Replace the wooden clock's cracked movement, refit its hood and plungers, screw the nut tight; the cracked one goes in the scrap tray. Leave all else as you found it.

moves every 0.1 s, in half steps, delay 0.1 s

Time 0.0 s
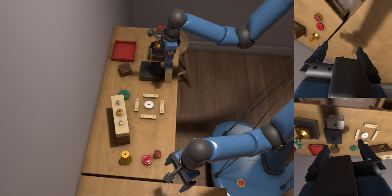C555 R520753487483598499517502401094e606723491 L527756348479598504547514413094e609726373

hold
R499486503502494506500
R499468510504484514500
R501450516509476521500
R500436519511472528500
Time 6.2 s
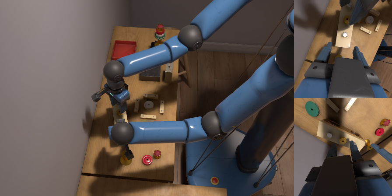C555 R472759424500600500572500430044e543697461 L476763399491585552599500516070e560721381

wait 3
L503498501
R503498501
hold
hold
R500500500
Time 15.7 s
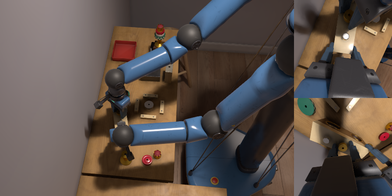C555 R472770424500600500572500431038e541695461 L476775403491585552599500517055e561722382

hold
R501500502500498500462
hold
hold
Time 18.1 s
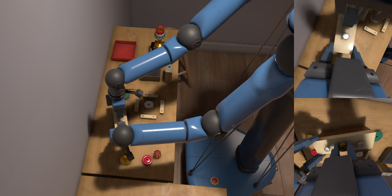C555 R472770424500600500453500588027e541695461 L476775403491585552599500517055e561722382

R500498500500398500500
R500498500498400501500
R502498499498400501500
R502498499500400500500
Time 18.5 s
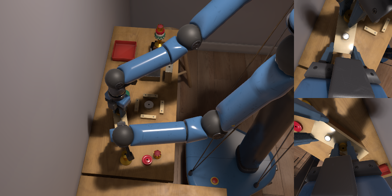C555 R472770424500600500405500530027e542695461 L476775403491585552599500517055e561722382

R500498500500398500500
R500498500500398500500
R500498500500400500500
R500498500500400500500
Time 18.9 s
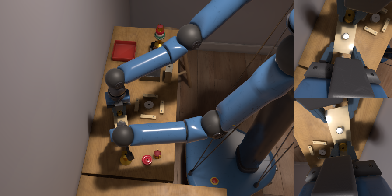C555 R472770424500600500407500463027e541695461 L476775403491585552599500517055e561722382

R500498500500400500500
R500498500501406502500
R500498500501442502500
R500498500500480500500
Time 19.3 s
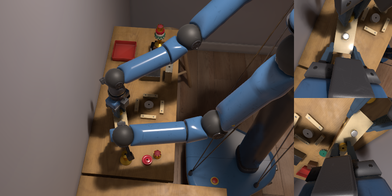C555 R472770424500600500453500412027e542695461 L476775403491585552599500517055e561722382

hold
hold
R500500500500500500511
hold
hold
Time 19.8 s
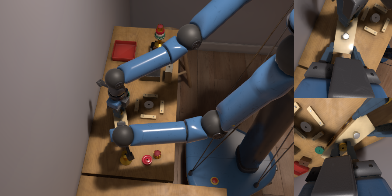C555 R472770424500600500456500410027e541695461 L476775403491585552599500517055e561722382

hold
hold
hold
R503498501500508500500
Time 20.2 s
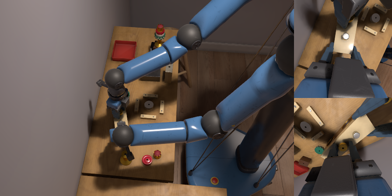C555 R472770424500600500455500410038e541694461 L476775403491585552599500517055e561722382

R503498501500544500500
R500500500500582500500
R500500500500596500500
R500498500500600500500
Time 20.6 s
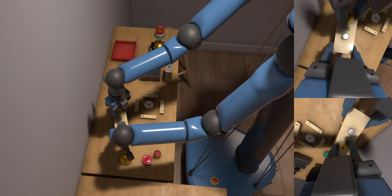C555 R472770424500600500418500443038e541695461 L476775403491585552599500517055e561722382

R500498500500600500500
R500500500500600500500
R503500501500600500500
R503498501500600500500
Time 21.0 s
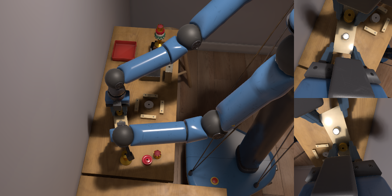C555 R472770424500600500401500517038e542695461 L476775403491585552599500517055e561722382

R500498500500600500500
R500500500500602500500
R500500500500602500500
R500500500500600500500
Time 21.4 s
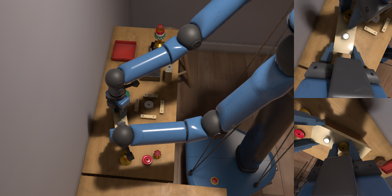C555 R472770424500600500449500586038e541695461 L476775403491585552599500517055e561722382

R500498500500600500500
R503498501500600500500
R502498499498600501500
R500500500498600501500
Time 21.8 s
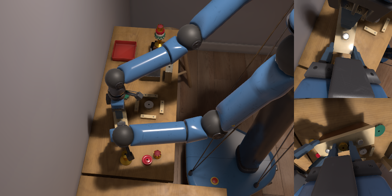C555 R472769424500600500514500599038e542695461 L476775403491585552599500517055e561722382

R501500502500602500500
R501500502500602500500
R500500500500600500500
R500500500499600498500
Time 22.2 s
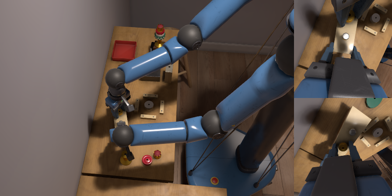C555 R472770424500600500579500561038e542695461 L476775403491585552599500517055e561722382

R500498500500600500500
R500498500500600500500
R502498499500600500500
R500498500500600500500
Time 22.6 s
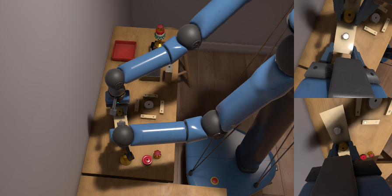C555 R472769424500600500599500488038e541695461 L476775403491585552599500517055e561722382

R502500499500600500500
R500500500500594500500
R500500500500558500500
R500498500498520501500
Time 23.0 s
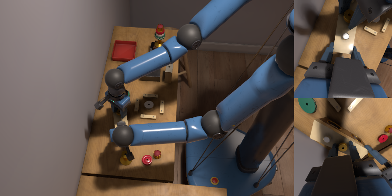C555 R472770424501600500573500432038e541694460 L476775403491585552599500517055e561722382

hold
hold
R501500502500500500462
hold
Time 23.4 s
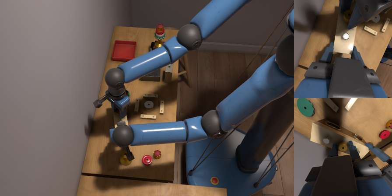C555 R472769424500600499572499431038e542695461 L476775403491585552599500517055e561722382

hold
hold
R500498500501492502500
R500498500501456502500
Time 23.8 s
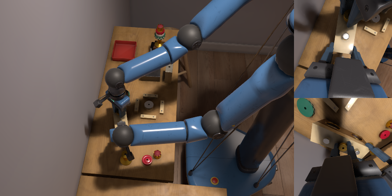C555 R472770424500600499574500432027e542695461 L476775403491585552599500517055e561722382

R500498500500418500500
R500498500500402500500
R502498499501400502500
R502498499501400502500
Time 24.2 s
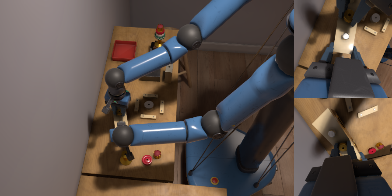C555 R472769424500600500600500495027e542695461 L476775403491585552599500517055e561722382

R500498500500400500500
R500500500500400500500
R500498500501400502500
R502498499501400502500
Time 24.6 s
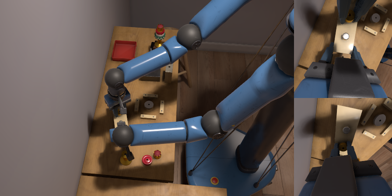C555 R472769424500600500576500565027e541695461 L476775403491585552599500517055e561722382

R502498499500398500500
R500498500500398500500
R500498500500400500500
R502498499500400500500
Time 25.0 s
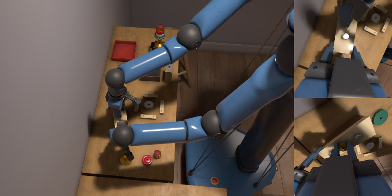C555 R472769424500600500508500600027e541695461 L476775403491585552599500517055e561722382

R502498499498398501500
R502498499498398501500
R500498500500400500500
R500498500500400500500
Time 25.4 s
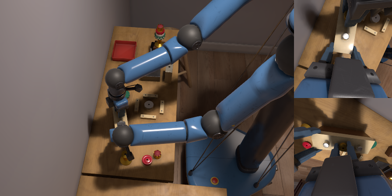C555 R472769424500600500436500577027e542695461 L476775403491585552599500517055e561722382

R502498499500400500500
R502498499500400500500
R500498500500400500500
R500498500500400500500
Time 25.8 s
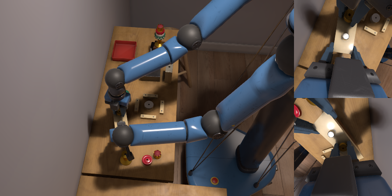C555 R472769424500600500401500511027e541695461 L476775403491585552599500517055e561722382

R500498500500400500500
R500498500500398500500
R500498500500398500500
R500498500500400500500
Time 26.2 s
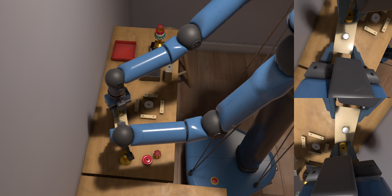C555 R472769424500600500427500431027e541695461 L476775403491585552599500517055e561722382

R500498500500408500500
R500498500500442500500
hold
R500498500498496501500
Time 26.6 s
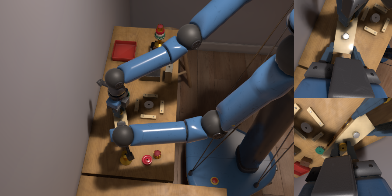C555 R472769424500600500455500410027e541695461 L476775403491585552599500517055e561722382

hold
R500498500500500500500
hold
hold
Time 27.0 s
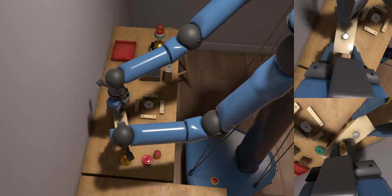C555 R472769424500600500456500410027e541695461 L476775403491585552599500517055e561722382

R500498500500500500511
hold
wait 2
R503500501500508500500
R503500501500544500500
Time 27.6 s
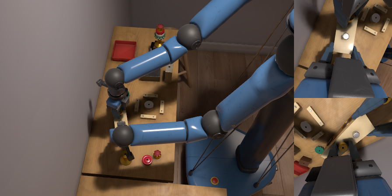C555 R472769424500600500454500411038e541695461 L476775403491585552599500517055e561722382

R503500501500580500500
R500500500500596500500
R500500500500600500500
R500500500500602500500
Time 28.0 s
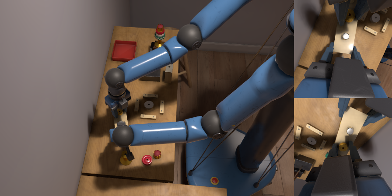C555 R472769424500600500413500452038e542695461 L476775403491585552599500517055e561722382

R503500501500600500500
R503498501500600500500
R500500500500600500500
R500500500500600500500
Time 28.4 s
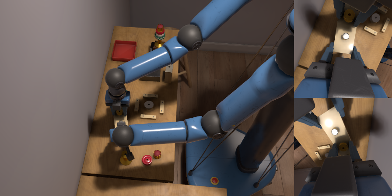C555 R472769424500600500404500526038e542695461 L476775403491585552599500517055e561722382

R500498500500602500500
R500498500500602500500
R500500500500600500500
R501500502498600501500
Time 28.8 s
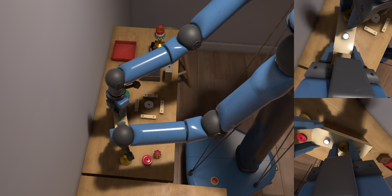C555 R472769424500600500450500586038e541695460 L476775403491585552599500517055e561722382

R501498502498600501500
R502498499499600498500
R502500499499600498500
R500500500500600500500
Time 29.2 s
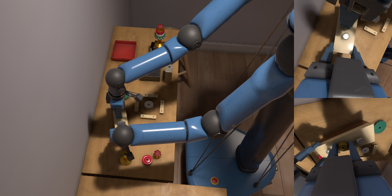C555 R472769424500600500524500597038e542695461 L476775403491585552599500517055e561722382

R500500500500602500500
R500498500500600500500
R500498500500600500500
R500498500500600500500
